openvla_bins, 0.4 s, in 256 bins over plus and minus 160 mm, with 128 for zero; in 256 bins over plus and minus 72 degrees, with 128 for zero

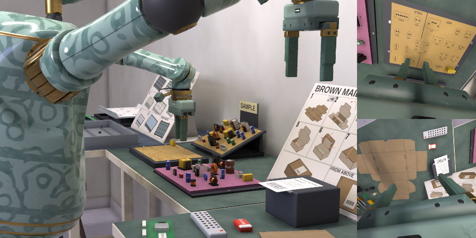R 229 -83 936, 0 99 14, -28 -14 95, 110. L 8 56 1714, 0 99 15, -37 -14 92, 33. Base. Camera 374, 0 -99 -14

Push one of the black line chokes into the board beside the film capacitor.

128 128 128 128 128 128 255 144 138 54 128 128 128 77 128 128 128
